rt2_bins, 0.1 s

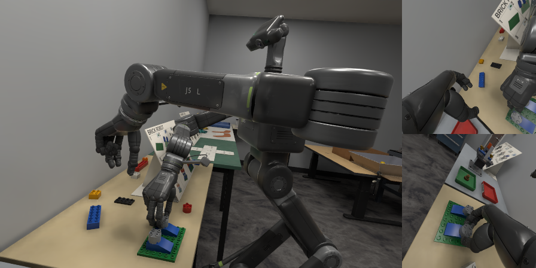R 370 244 42, -2 1 -100, 47 88 0, 23, tips 15 25 124, 24 65 125, 6 63 125, -10 43 56, -22 42 51. L 470 300 218, 0 0 -100, -74 67 0, 49, tips 15 -14 124, 24 -79 126, 7 -79 125, -10 -40 66, -21 -39 59. Base. Camera 341 780 390, -11 -98 -16, -99 9 10

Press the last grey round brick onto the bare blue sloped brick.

0 128 129 130 128 128 128 192 128 126 128 128 129 127 128 130 128 128 128 128 128 128 128 128 128 128 128 128 128 124 128 128 128 128 128 128 128 128 128 128 128 128 128 128 128 128 128 128
